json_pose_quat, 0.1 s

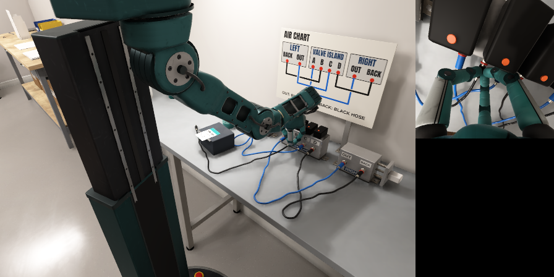R 215 545 923, 6 14 -99, 91 -41 0, 2, tips 0 -15 149, 5 3 152, -6 3 151. Base. Camera 428 -403 1575, -46 70 -55, 86 51 -7
{"arm": {"position": [0.215, 0.545, 0.923], "rotation": [0.043, -0.837, -0.542, -0.065], "gripper": 0.002, "thumb": [0.000, -0.015, 0.149], "index": [0.005, 0.003, 0.152], "middle": [-0.006, 0.003, 0.151]}, "base": [0.000, 0.000, 0.000]}

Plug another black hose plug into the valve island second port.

{"arm": {"position": [0.212, 0.535, 0.917], "rotation": [0.036, -0.838, -0.542, -0.054], "gripper": 0.000, "thumb": [0.000, -0.016, 0.150], "index": [-0.003, -0.001, 0.148], "middle": [0.002, -0.001, 0.147]}}
